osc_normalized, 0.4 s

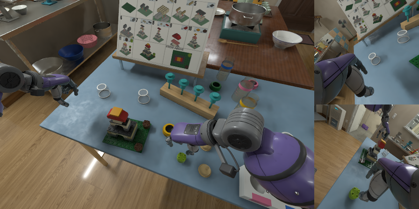R 341 -74 827, 1 1 -100, 44 90 1, 29, tips 15 16 124, 15 77 125, 6 43 74, -10 40 65. L 531 339 859, 0 -1 -100, -97 26 0, 27, tips 14 -18 124, 15 -76 125, 7 -43 74, -10 -41 66. Base. Head 0 52. Camera 170 0 1279, 62 0 -79, 0 -100 0

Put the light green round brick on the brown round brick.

[-0.060, -0.054, -0.043, -0.003, 0.009, 0.042, 0.39, 0.000, 0.000, 0.000, 0.000, 0.000, 0.000, 0.000, 0.000, 0.000, 0.000, 0.000, 0.000, 0.000, 0.000, 0.000, 0.000, 0.000, 0.000, 0.44, 0.000, 0.000, 0.000, 0.000, 0.000, 0.000, 0.000, 0.000, 0.000, 0.000, 0.000, 0.000, 0.000, 0.000, 0.000, 0.000, 0.000]
